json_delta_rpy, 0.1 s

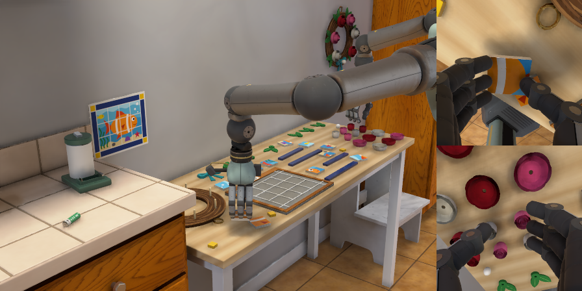R 654 -360 826, 1 1 -100, 15 99 1, 39, tips 0 -29 145, 23 27 146, 0 27 146, -23 27 146. L 425 540 787, 2 0 -100, 69 -72 1, 31, tips 0 21 145, 23 -27 146, 0 -27 146, -23 -27 147. Base. Camera -526 1436 1410, 72 -62 -32, -66 -75 -3

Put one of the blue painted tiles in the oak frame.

{"left": {"position": {"x": 7.5, "y": -19.4, "z": 0.0}, "rotation": {"roll": 0.1, "pitch": 0.1, "yaw": 10.9}, "grip": 0.13}}
